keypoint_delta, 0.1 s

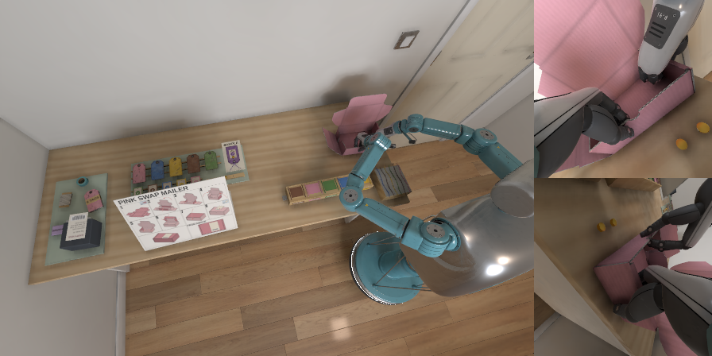R 632 1130 771, 8 88 47, -97 18 -16, 8, tips 15 42 123, 20 65 123, 4 65 123. L 507 1100 673, 2 100 -7, 20 -7 -98, 0, tips 16 -38 125, 23 -50 125, 4 -51 125. Base. Camera 1151, 2 91 41, 100 -2 0

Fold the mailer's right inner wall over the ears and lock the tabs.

R509498503497505498470504493t500488500i500510502m500506501 L500503501500500500500500500t503474488i496515492m500506496 B500500500
